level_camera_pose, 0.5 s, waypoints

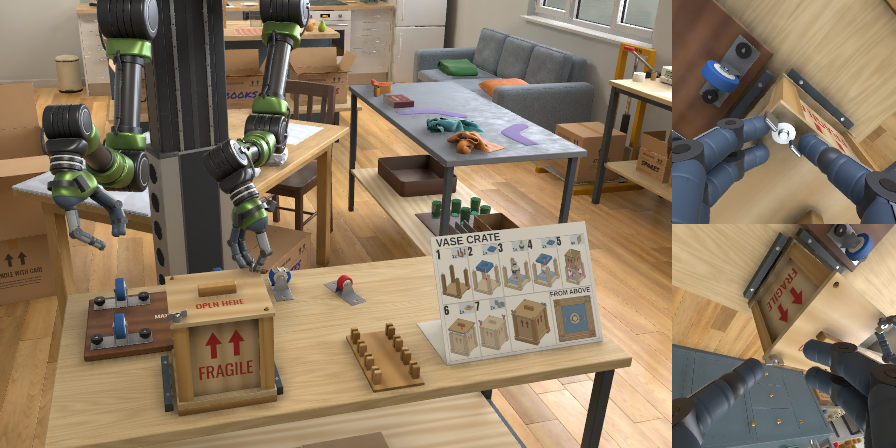R -444 587 1266, 49 87 -3, 51 -26 82, 30, tips 0 -24 145, 12 23 146, -12 23 147. L -177 708 1398, 0 100 0, 78 0 -63, 21, tips 0 20 146, 12 -19 147, -12 -18 146. Base. Camera 952, 1 40 92, 100 -2 0
R389647566549587497551474582030t500500500i500500500m500500500 L456677599500600500578500437021t500500500i500500500m500500500 B500500500

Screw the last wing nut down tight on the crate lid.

Rt500499500 L455677600500600499544500410019t500499499i500501500
